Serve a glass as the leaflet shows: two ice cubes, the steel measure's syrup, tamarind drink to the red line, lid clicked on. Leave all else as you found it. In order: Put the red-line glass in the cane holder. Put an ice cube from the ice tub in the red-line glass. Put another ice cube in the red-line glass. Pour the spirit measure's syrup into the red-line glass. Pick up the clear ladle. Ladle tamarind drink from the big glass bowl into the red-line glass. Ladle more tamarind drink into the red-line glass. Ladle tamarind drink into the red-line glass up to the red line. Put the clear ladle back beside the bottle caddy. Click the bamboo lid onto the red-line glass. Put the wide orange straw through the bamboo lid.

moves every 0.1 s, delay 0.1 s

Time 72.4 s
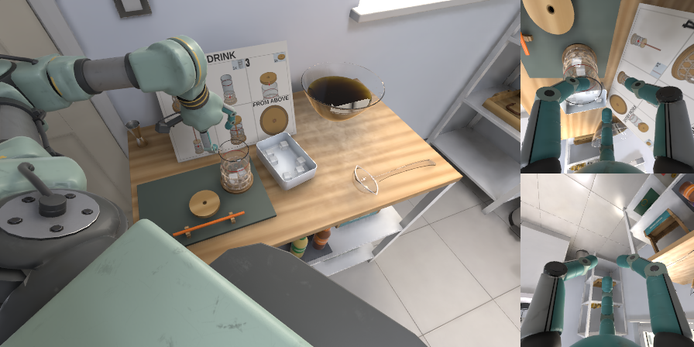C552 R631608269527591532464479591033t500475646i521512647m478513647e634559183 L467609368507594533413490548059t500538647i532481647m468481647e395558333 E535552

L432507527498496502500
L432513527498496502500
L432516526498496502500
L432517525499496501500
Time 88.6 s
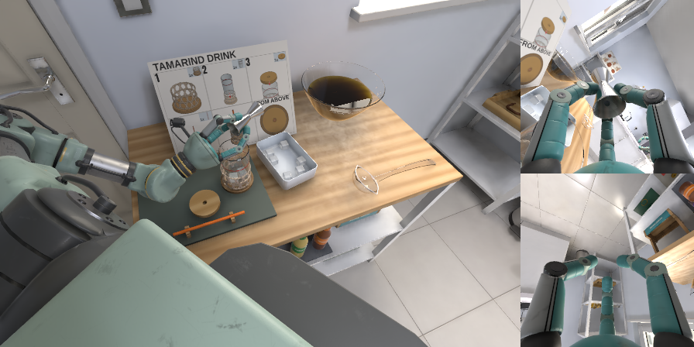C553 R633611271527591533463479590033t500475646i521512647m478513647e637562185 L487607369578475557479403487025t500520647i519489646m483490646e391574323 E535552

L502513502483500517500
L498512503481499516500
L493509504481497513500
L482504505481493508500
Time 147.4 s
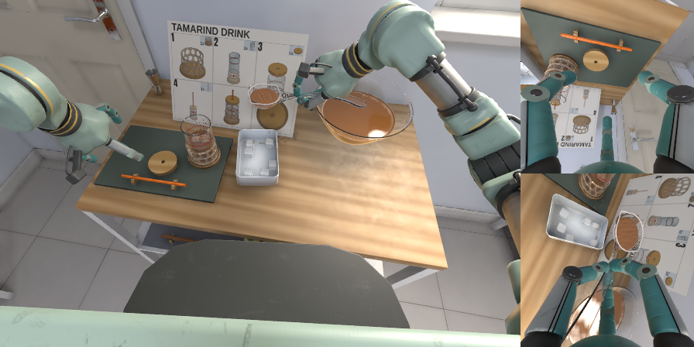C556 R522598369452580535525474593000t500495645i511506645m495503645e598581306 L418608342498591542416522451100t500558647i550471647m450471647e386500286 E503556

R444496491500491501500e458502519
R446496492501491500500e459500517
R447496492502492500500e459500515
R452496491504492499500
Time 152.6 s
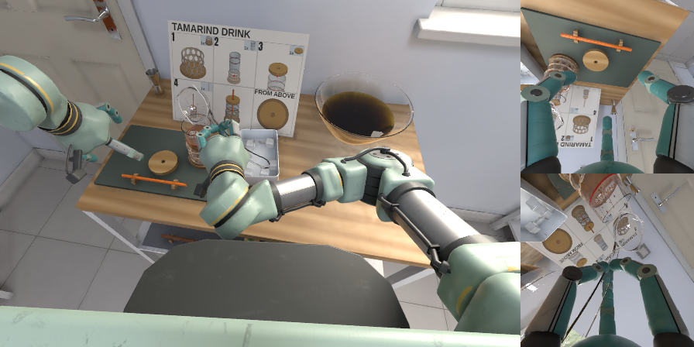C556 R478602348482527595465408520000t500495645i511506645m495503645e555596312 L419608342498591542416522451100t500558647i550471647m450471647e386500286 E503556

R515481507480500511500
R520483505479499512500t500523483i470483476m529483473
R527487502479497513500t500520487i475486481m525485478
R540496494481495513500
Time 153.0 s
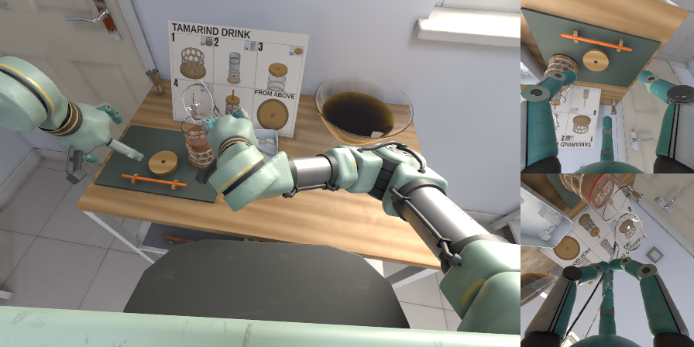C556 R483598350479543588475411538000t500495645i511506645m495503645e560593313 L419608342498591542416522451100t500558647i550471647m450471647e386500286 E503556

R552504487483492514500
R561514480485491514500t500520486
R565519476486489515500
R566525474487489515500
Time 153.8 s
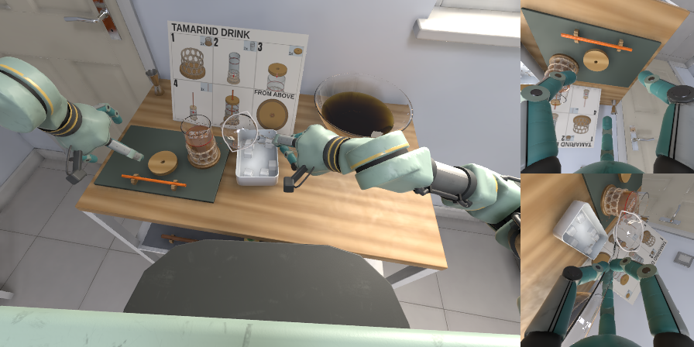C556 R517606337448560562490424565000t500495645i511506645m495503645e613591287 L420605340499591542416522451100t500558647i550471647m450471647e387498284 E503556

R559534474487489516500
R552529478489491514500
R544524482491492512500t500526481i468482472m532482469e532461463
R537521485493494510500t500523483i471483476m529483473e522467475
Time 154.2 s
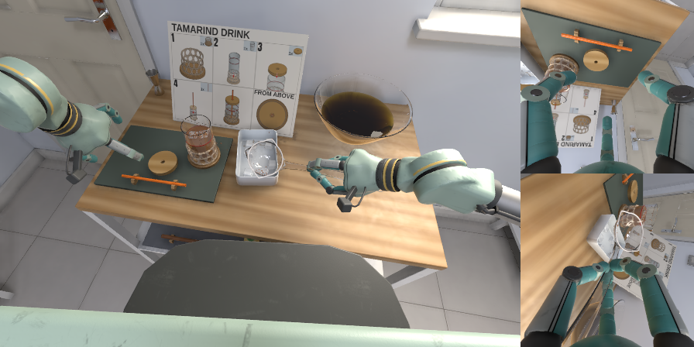C556 R535617329432558545493433574000t500495645i511506645m495503645e634582263 L420605340499590543415522451100t500558647i550471647m450471647e387498285 E503556

R534519487493495509500t500520486i475485481m525485478e515477480
R533520487493495508500e510491479
R532520486493495508500e505504477
R531520485494494509500e502512476
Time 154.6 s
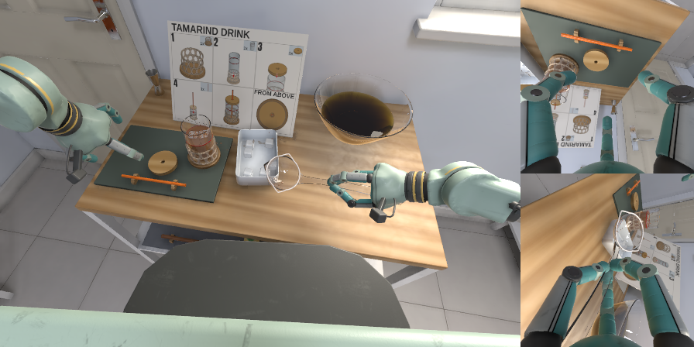C556 R547624324424554536494439579000t500494645i511506645m495503645e640573255 L420605341498591542416522451100t500558647i550471647m450471647e387498285 E503556

R535524482492493510500e499519475
R542530478490491512500
R545535477490490514500
R542537478491491514500e491528489
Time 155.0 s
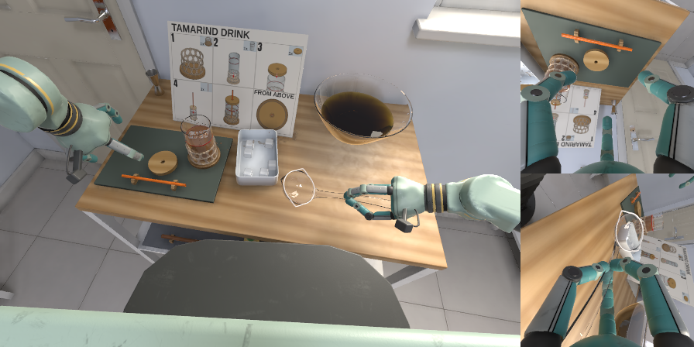C556 R558632318417549526494446584000t500494645i511506645m495503645e640577247 L420605341498591542415522451100t500558647i550471647m450471647e387498285 E503556

R532536483493493511500t500522485i473485479m527485476e487533494
R520534488495496507500t500524483i470483475m530483472e485534496
R509527493t500527479i467481470m533481467e486529498
R503518496t500528478i466480469m534481465e489522498
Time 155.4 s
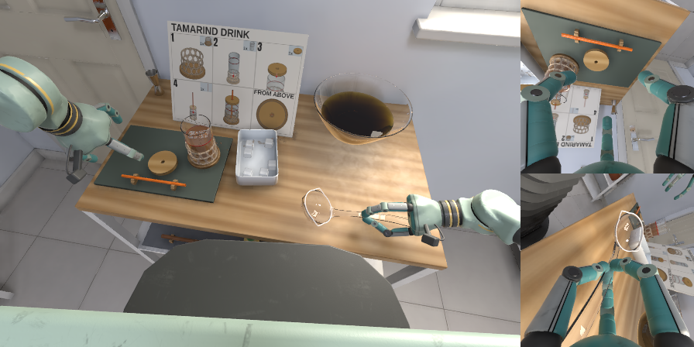C556 R569644312409540514493453588000t500495645i511506645m495503645e637586244 L420605341498591542415521451100t500558647i550471647m450471647e387498285 E503556

R501509498t500523483i471483476m529484473
R500503499t500520486i475486481m525486478
Rt500521485i473485479m527485476
Rt500524483i470483475m530483472
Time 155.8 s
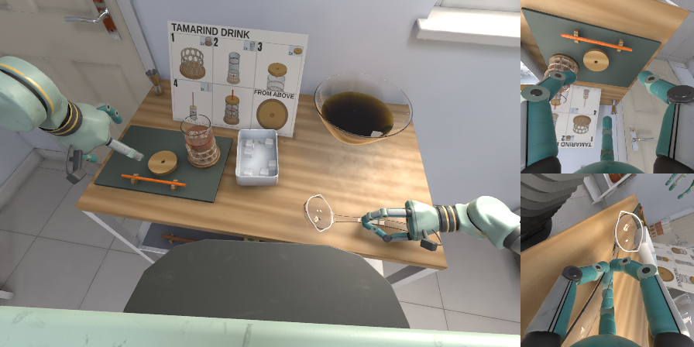C556 R570648312409540513493454588000t500495645i511506645m495503645e635591243 L420605341498591542416522451100t500558647i550471647m450471647e387498285 E503556

Rt500527480i467481471m532481467
Rt500528478i466480468m534481464
Rm534481465
hold
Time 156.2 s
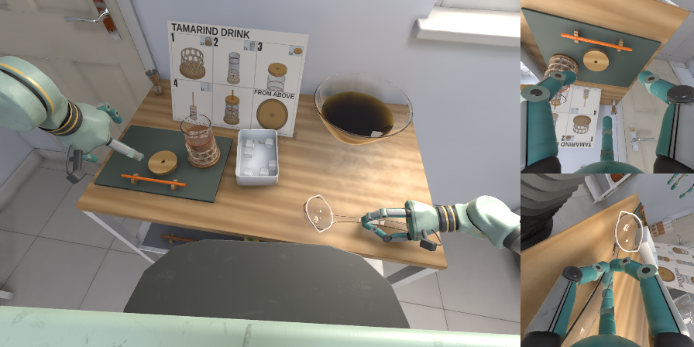C556 R570649312409540513493454589000t500495645i511506645m495503645e635591243 L420605341498591542416522451100t500558647i550471647m450471647e387498285 E503556

hold
hold
hold
hold
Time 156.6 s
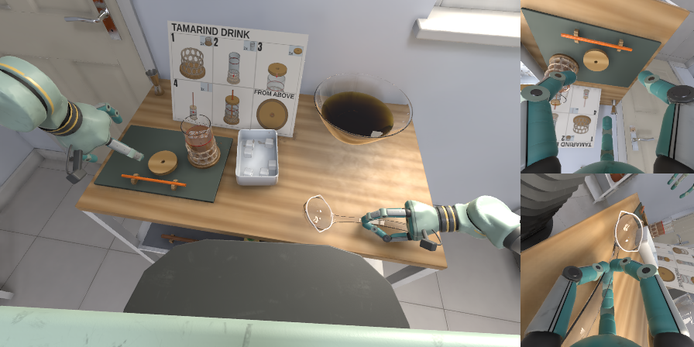C556 R570649312409540513493454589000t500495645i511506645m495503645e635591243 L420605341498591542416522451100t500558647i550471647m450471647e388498285 E503556

hold
hold
hold
hold
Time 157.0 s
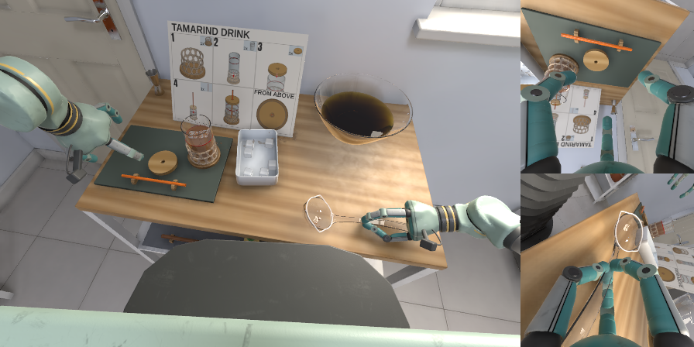C556 R570649312409540513493454589000t500495645i511506645m495503645e635591243 L420605341498591542416522451100t500558647i550471647m450471647e388498285 E503556

hold
hold
L499498499
L496496499501500500500
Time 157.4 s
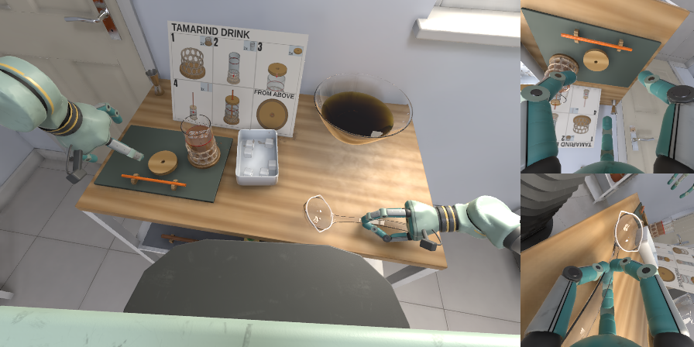C556 R570649312409540513493454589000t500495645i511506645m495503645e635591243 L420605341498591542416522451100t500558647i550471647m450471647e388498285 E503556

L490492499502499501500e492502491
L482488498503498502500e483504482
L474484497505497503500e475508472
L467481495505497503500e468512463
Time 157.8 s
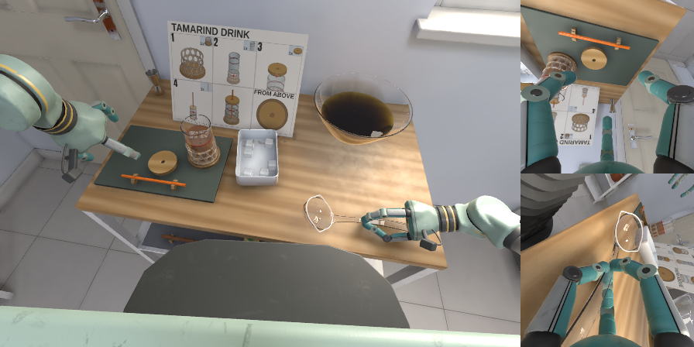C556 R570649312409540513493454589000t500495645i511506645m495503645e635591243 L418604341497590544416522451100t500558647i550471647m450471647e385498282 E503556

L464480492506497503500e463518455
L464481488505498502500e460526450
L468485485504499502500e459536449
L474489484503501500500e461546450
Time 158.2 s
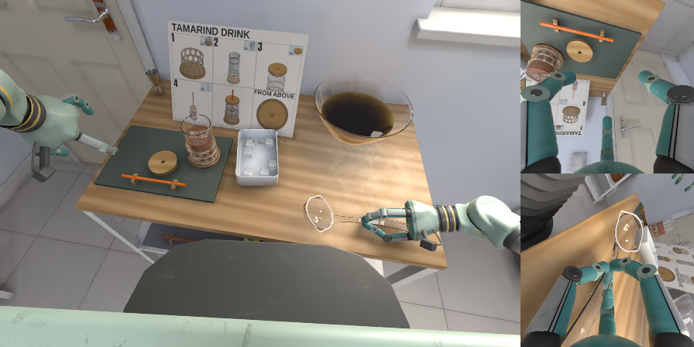C556 R570649312409540513493454589000t500495645i511506645m495503645e635591243 L407598339493587549417522449100t500558647i550471647m450471647e374503269 E503556

L483494484502504500500e464555455
L492499485502507498500e470562462
L503502487501510498500e474567470
L512504490501513497500e482567481
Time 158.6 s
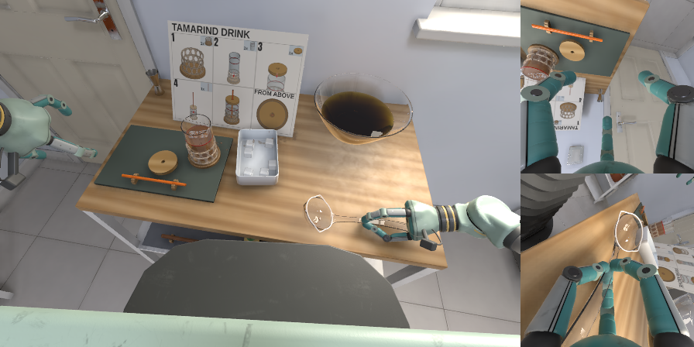C556 R570648312409540513492454589000t500495645i511506645m495503645e635591243 L400595335495586552415524452100t500558647i550471647m450471647e362519253 E503556

Rt500526481i468482472m532482469 L520504493501515497500e487566489
Rt500521485i473485479m527485476 L525504496501516497500e492563498
Rt500524483i470483475m530483472 L527503498501516498500e496558504
Rt500527480i467481471m532481467 L526501499502515498500e500548507
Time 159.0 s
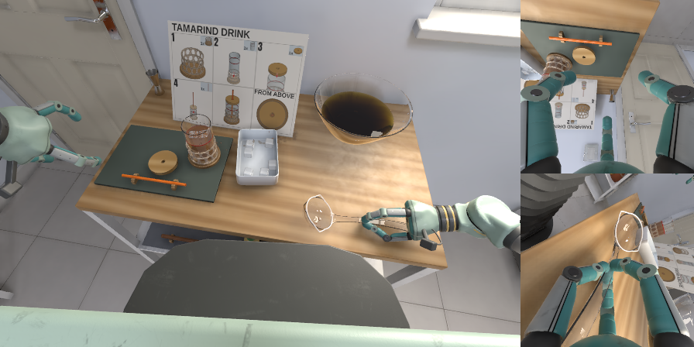C556 R570648312409540513493454589000t500495645i511506645m495503645e635591243 L405597332506585552410528466100t500558647i550471647m450471647e357539248 E503556

Rt500526480i468482472m532482468 L522500500502513499500e502538509
Rt500521486i473485480m526485477 L516499499502509499500e502527506
Rt500521485i473485479m527485476 L509498499e502517505
Rt500524483i470483475m530483472 Le501510502
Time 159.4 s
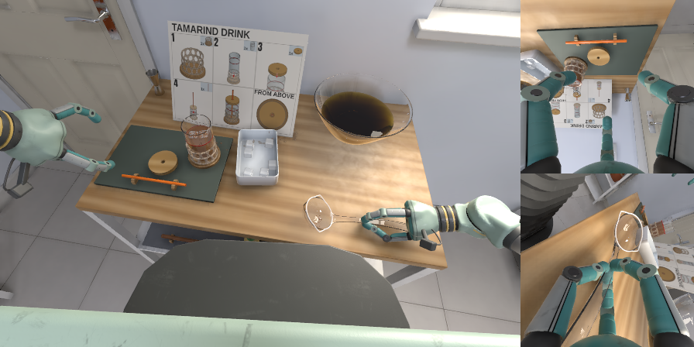C556 R570649312410540513493454589000t500495645i511506645m495503645e635591243 L413598333515584552407529480100t500558647i550471647m450471647e357552250 E503556

Rt500527480i467481471m533481467 L501499499500501500500
Rt500528478i466480469m534481465
Rt500526481i468482473m531482469
Rt500527480i467481471m532481467
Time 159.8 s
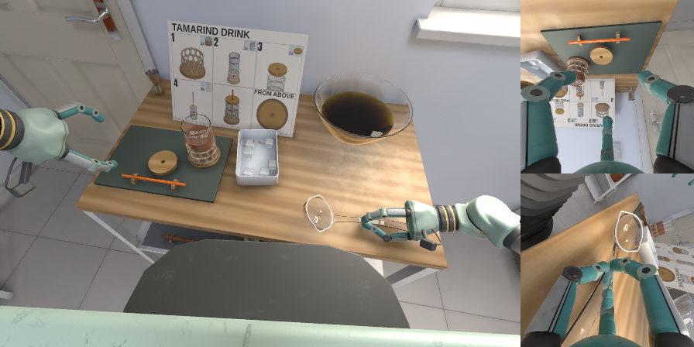C556 R570648312409540513493454589000t500495645i511506645m495503645e635591243 L414597333516584552406530482100t500558647i550471647m450471647e357554250 E503556

Rt500528478i466480469m534481465 L500499498
hold
hold
hold
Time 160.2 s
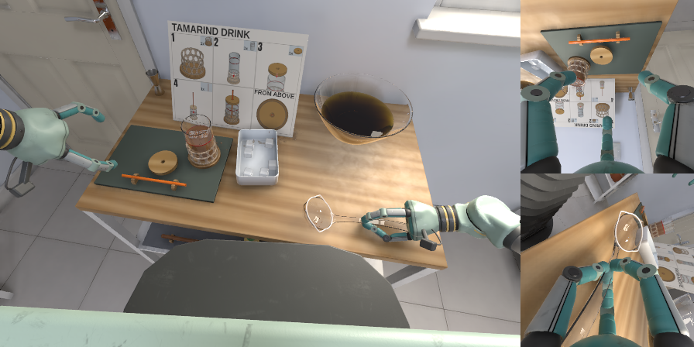C556 R570649312409540513493454589000t500495645i511506645m495503645e635591243 L414597333516584552406530482100t500558647i550471647m450471647e357554251 E503556

hold
Rt500520485i472484477m526485475
Rt500499496i491495493m505497493
Rt500480501i510506501m484509501
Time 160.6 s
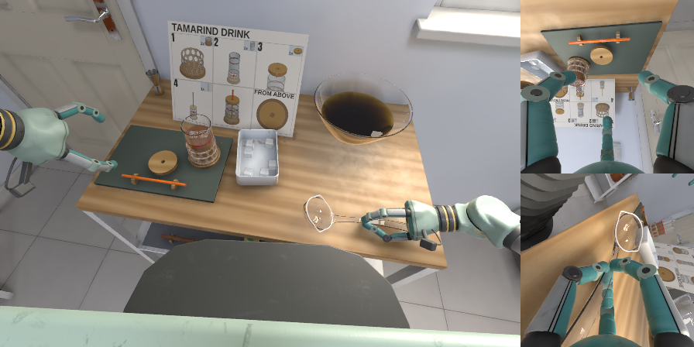C556 R570648312409540513493454589000t500495645i511506645m495503645e635591243 L414597333516584552406530482100t500558647i550471647m450471647e357554251 E503556

Rt500478502i514509502m480512502
Rt500481503i516510503m480514503
Rt500492501i509505502m489507502
Ri503502500m496503500
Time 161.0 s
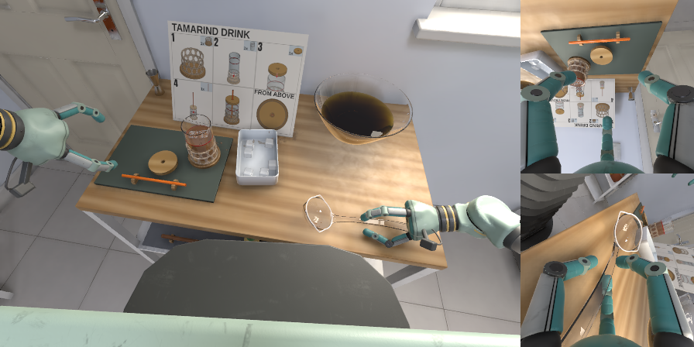C556 R570648312409540513493454589036t500473646i523513646m478512646e635591243 L414597333516584552406530482100t500558647i550471647m450471647e357554251 E503556

Rt500498500i502501500m498501500 Lt500501500i502499500m499499500
R500498499t500493500i505503500m495503500 L500502501499499500500
R500496499t500494500e498504499 L502505504497499501500t500501500
R500490499500500502500e499504496 L507515513492499502500e518558536
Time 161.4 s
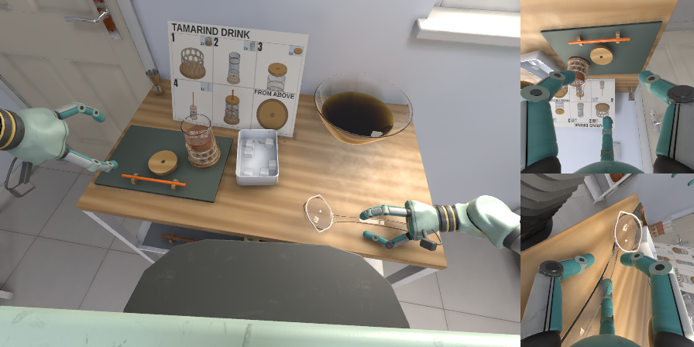C556 R570648312409540513493454589047t500469647i527516647m473516647e635591243 L414598333516584552406530482102t500559647i551470647m449470647e357555251 E503556

R500482499e501499495 L513525523487498503500e528566557
R503470499 L519535533482498505500
R506458498500499501500 L523541539479498506500
R510447498 L525544542477498507500
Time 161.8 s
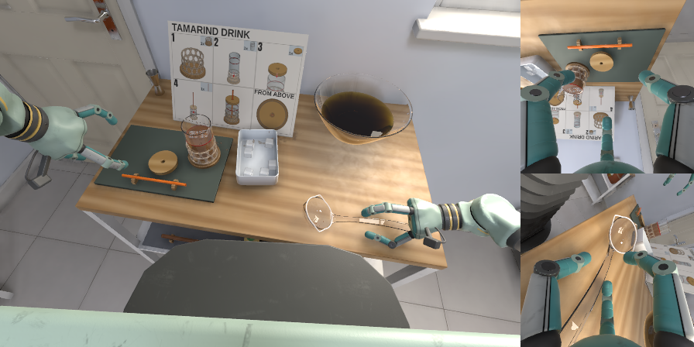C556 R570644312409539513493454589055t500465647i531518647m469518647e635591242 L417605338514590542406525476102t500559647i552470647m449470647e364573264 E503556

R514439497 L524545542477497508500
R515437496 L523546541477497508500
R514440496 L522546538479497507500e557517560
R511451497e509475493 L518546531482497505500e553519546
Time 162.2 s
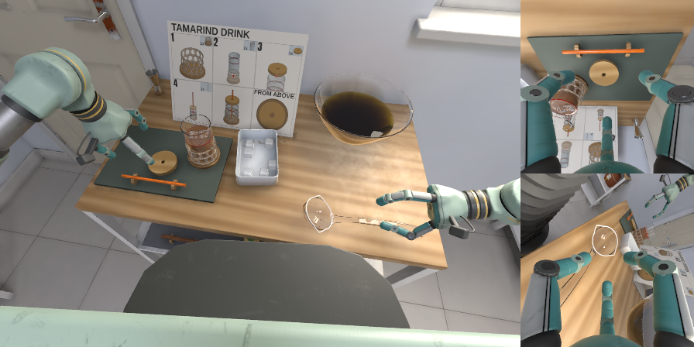C556 R574627311409538513493454589055t500465647i531518647m469518647e641579239 L424620351506598518406511469103t500559647i552470647m449470647e379582287 E503556

R508465498e504488494 L513544523487498504500
R504480498 L507536513
L503526506497499502500
L501515501
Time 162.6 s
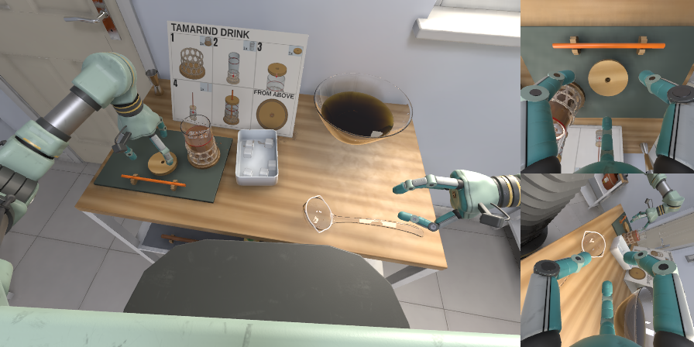C556 R577615311408538513493454589055t500465647i531518647m469518647e643572236 L429634359501600501406501465103t500559647i552470647m449470647e393587298 E503556

hold
hold
hold
hold
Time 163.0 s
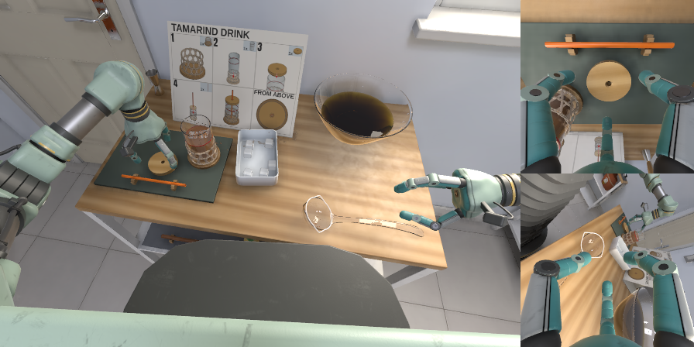C556 R577614311408538513493454589055t500465647i531518647m469518647e643572236 L429638360500600500406500465103t500559647i552470647m449470647e395589299 E503556

hold
L499499499
hold
R498498499
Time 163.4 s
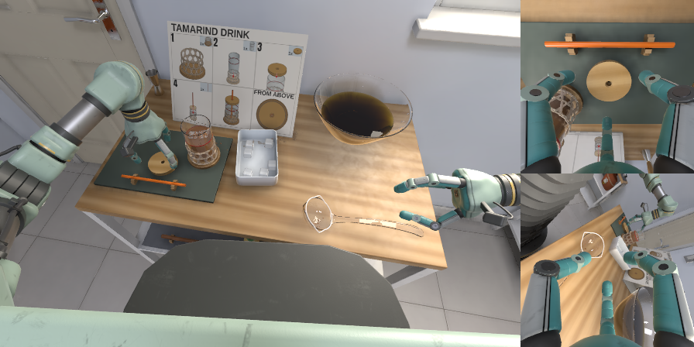C556 R577614311408538512493454589055t500465647i531518647m469518647e643572236 L429638360500600500406500465103t500559647i552470647m449470647e395590299 E503556

R497498499
hold
hold
hold
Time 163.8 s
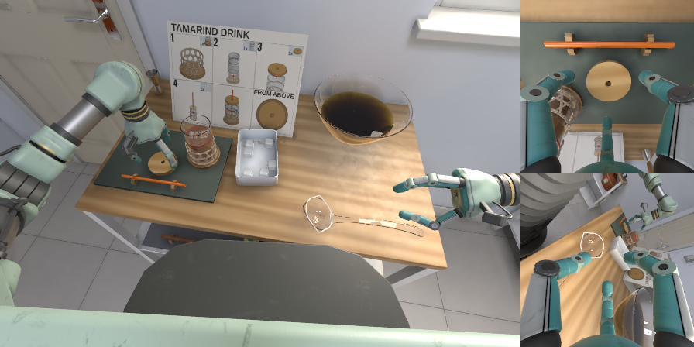C556 R577614311408538512493454589055t500465647i531518647m469518647e643572236 L429638360500600500406500465103t500559647i552470647m449470647e395590299 E503556

hold
hold
hold
hold
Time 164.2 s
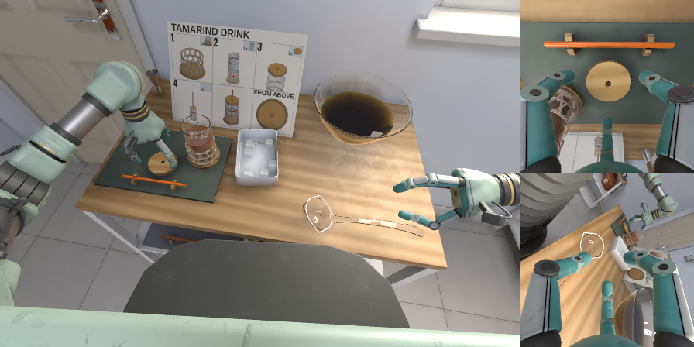C556 R576614311408538512493454589055t500465647i531518647m469518647e643572236 L429638360500600500406500465103t500559647i552470647m449470647e395590299 E503556

hold
hold
hold
hold
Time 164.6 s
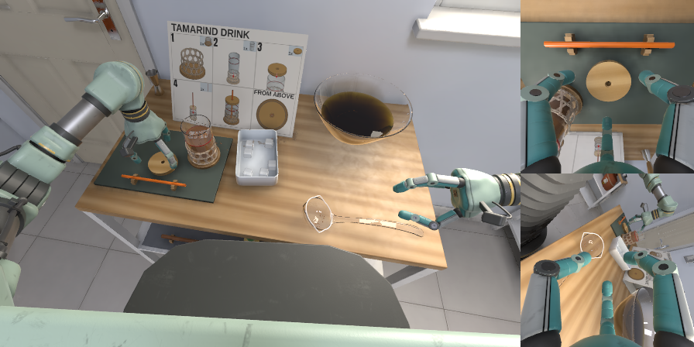C556 R576614311408538512493454589055t500465647i531518647m469518647e643572236 L429638360500600500406500465103t500559647i552470647m449470647e395590299 E503556

hold
hold
hold
hold
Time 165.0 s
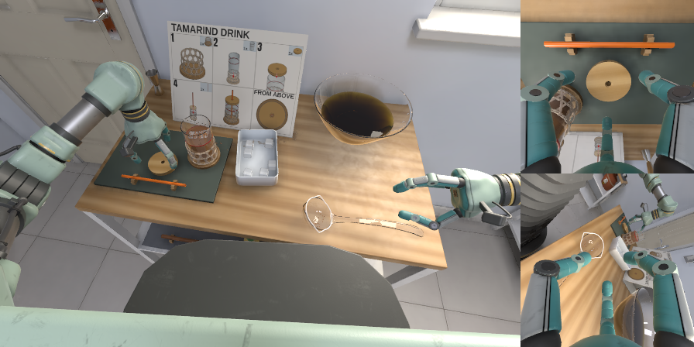C556 R576614311408538512493454589055t500465647i531518647m469518647e643572236 L429638360500600500406500465103t500559647i552470647m449470647e395590299 E503556

hold
hold
hold
hold
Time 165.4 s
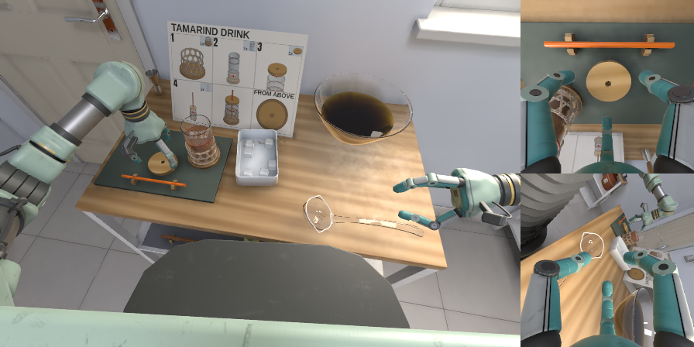C556 R576614311408538512493454589055t500465647i531518647m469518647e643572236 L429638360500600500406500465103t500559647i552470647m449470647e395590299 E503556

hold
hold
hold
hold
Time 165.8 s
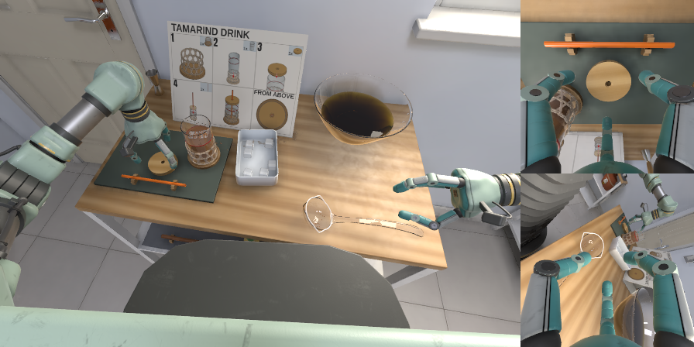C556 R576614311408538512493454589055t500465647i531518647m469518647e643572236 L429638360500600500406500465103t500559647i552470647m449470647e395590299 E503556

hold
hold
hold
hold
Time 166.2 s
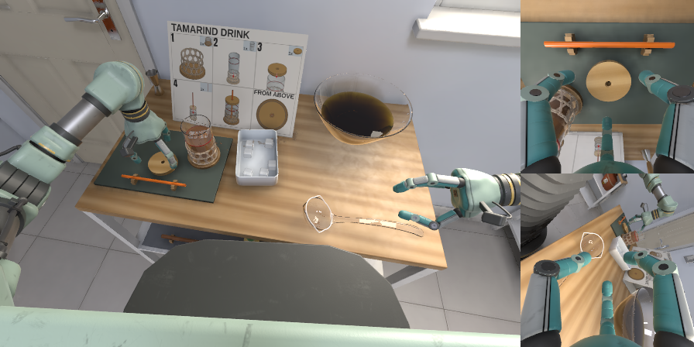C556 R576614311408538512493454589055t500465647i531518647m469518647e643572236 L429638360500600500406500465103t500559647i552470647m449470647e395590299 E503556

hold
hold
hold
hold
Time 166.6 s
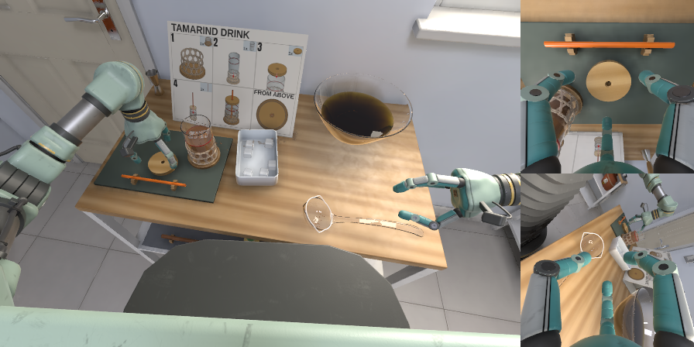C556 R576614311408538512493454589055t500465647i531518647m469518647e643572236 L429638360500600500406500465103t500559647i552470647m449470647e395590299 E503556

hold
hold
hold
hold
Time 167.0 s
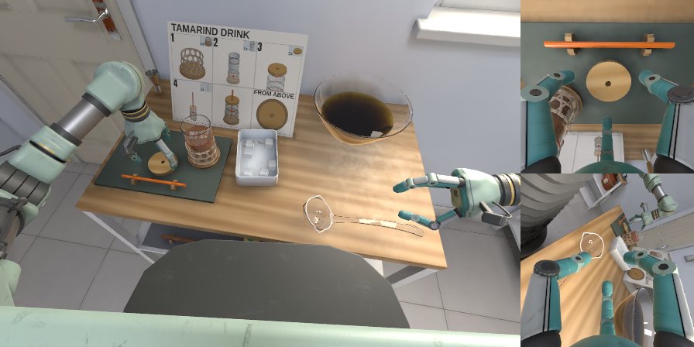C556 R576614311408538512493454589055t500465647i531518647m469518647e643572236 L429638360500600500406500465103t500559647i552470647m449470647e395590299 E503556

hold
hold
hold
hold
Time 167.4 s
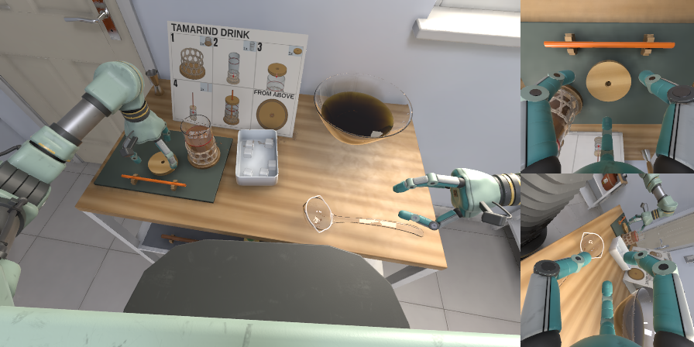C556 R576614311408538512493454589055t500465647i531518647m469518647e643572236 L429638360500600500406500465103t500559647i552470647m449470647e395590299 E503556

hold
hold
hold
hold
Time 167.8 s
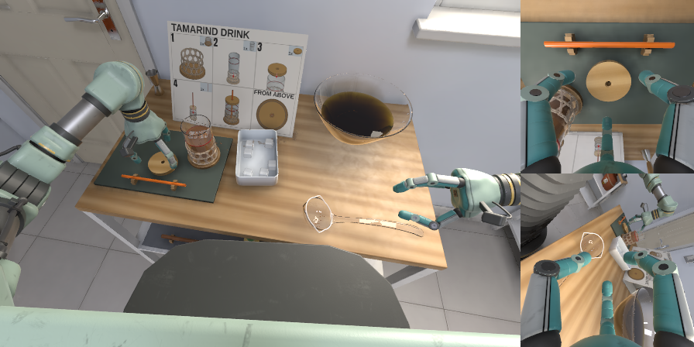C556 R576614311408538512493454589055t500465647i531518647m469518647e643572236 L429638360500600500406500465103t500559647i552470647m449470647e395590299 E503556

hold
hold
hold
hold
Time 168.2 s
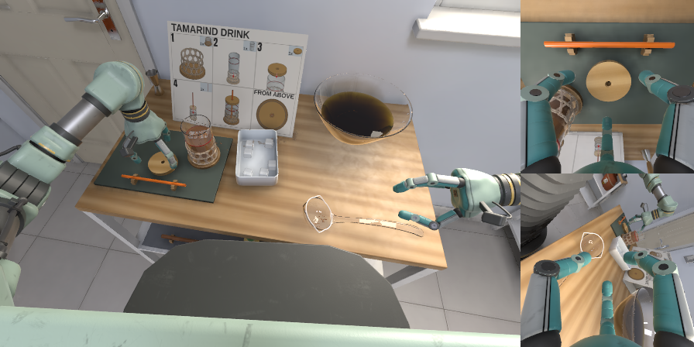C556 R576614311408538512493454589055t500465647i531518647m469518647e643572236 L429638360500600500406500465103t500559647i552470647m449470647e395590299 E503556

hold
hold
hold
hold
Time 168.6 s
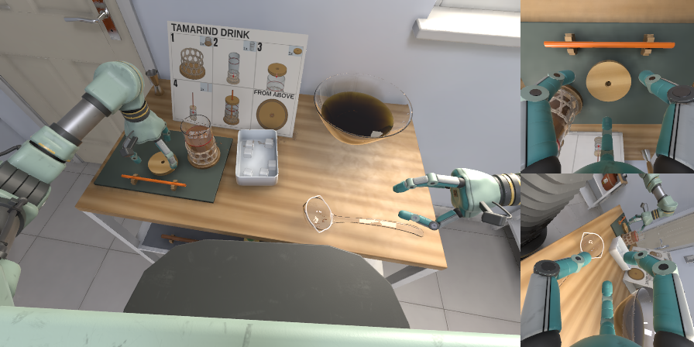C556 R576614311408538512493454589055t500465647i531518647m469518647e643572236 L429638360500600500406500465103t500559647i552470647m449470647e395590299 E503556

hold
hold
hold
hold
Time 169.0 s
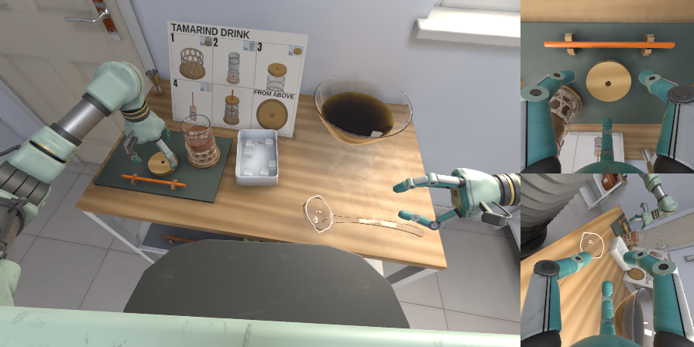C556 R576614311408538512493454589055t500465647i531518647m469518647e643572236 L429638360500600500406500465103t500559647i552470647m449470647e395590299 E503556

hold
hold
hold
hold
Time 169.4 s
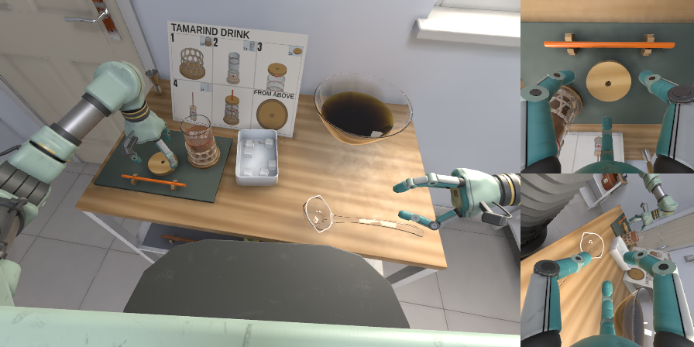C556 R576614311408538512493454589055t500465647i531518647m469518647e643572236 L429638360500600500406500465103t500559647i552470647m449470647e395590299 E503556

hold
hold
hold
hold
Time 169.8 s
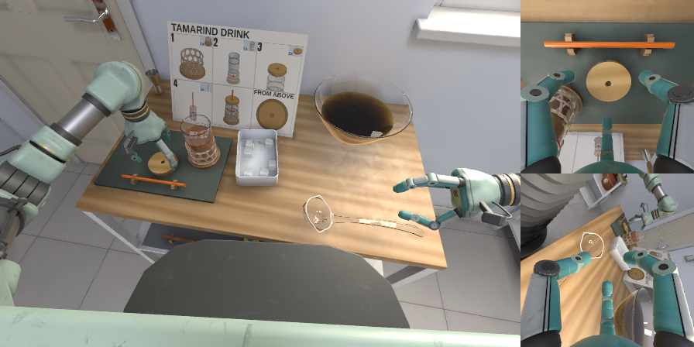C556 R576614311408538512493454589055t500465647i531518647m469518647e643572236 L429638360500600500406500465103t500559647i552470647m449470647e395590299 E503556

hold
hold
hold
hold
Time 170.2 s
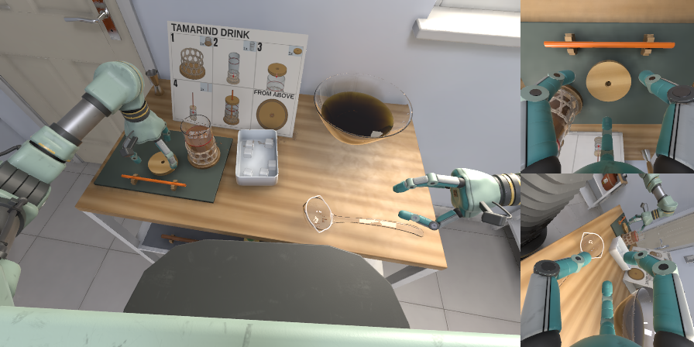C556 R576614311408538512493454589055t500465647i531518647m469518647e643572236 L429638360500600500406500465103t500559647i552470647m449470647e395590299 E503556

hold
hold
hold
hold
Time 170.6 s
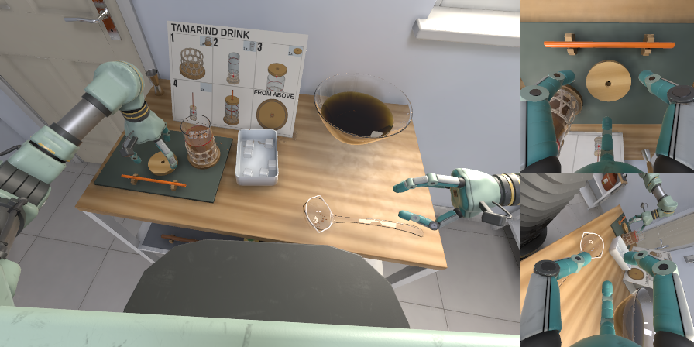C556 R576614311408538512493454589055t500465647i531518647m469518647e643572236 L429638360500600500406500465103t500559647i552470647m449470647e395590299 E503556

L499501499
L499504499
L499510499
L499516499500500499500
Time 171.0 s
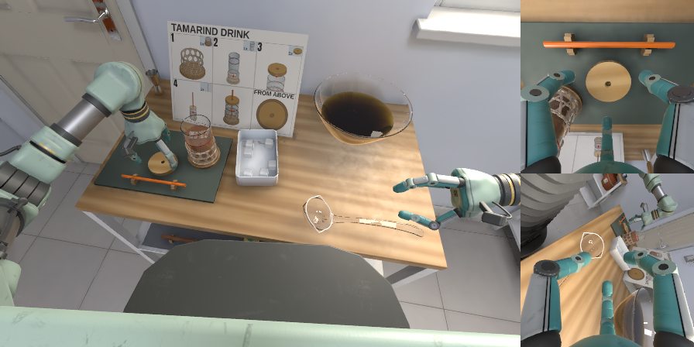C556 R576614311408538512493454589055t500465647i531518647m469518647e643572236 L429639360500600500406500465103t500559647i552470647m449470647e395590299 E503556

L499521499
L499523499
L499519499
L500512499500500500500
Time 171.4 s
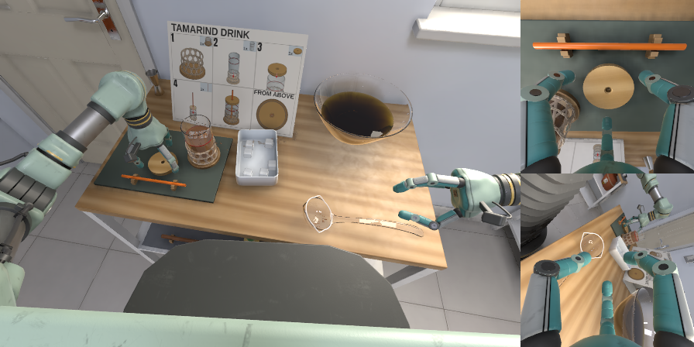C556 R576614311408538512493454589055t500465647i531518647m469518647e643572236 L429645360500600500406500465103t500559647i552470647m449470647e396593297 E503556

L499506499
hold
hold
Lt500495500i497502500m503502500
